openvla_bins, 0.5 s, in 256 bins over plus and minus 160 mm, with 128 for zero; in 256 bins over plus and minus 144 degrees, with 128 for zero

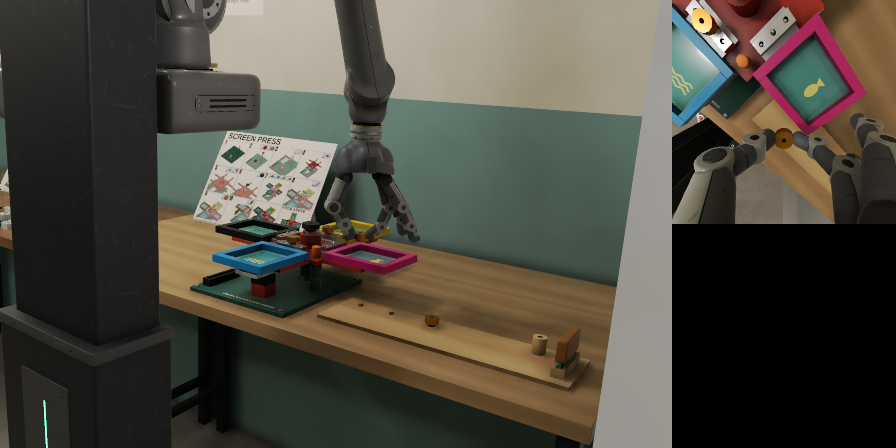R 48 11 1299, -5 97 23, 98 0 19, 20, tips 0 -23 175, 30 95 177, 0 20 178, -30 99 175. Base. Camera 1267, 5 -97 -22

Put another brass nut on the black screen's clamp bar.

74 101 197 130 94 120 8 128 128 128 128 128 128 128 128 128 128 128 128 128 128 128
